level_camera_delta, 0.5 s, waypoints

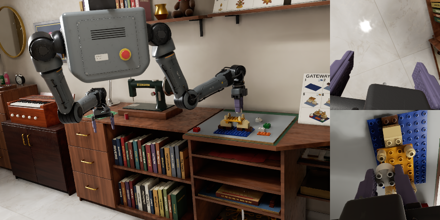R 367 473 1733, 0 100 0, -53 0 -85, 30. L -408 538 1808, 0 100 0, 93 0 36, 94. Base. Camera 1367, -2 25 97, 100 9 0

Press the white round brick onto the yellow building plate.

R471520493500502500470 L501500501500500500500 B500500500
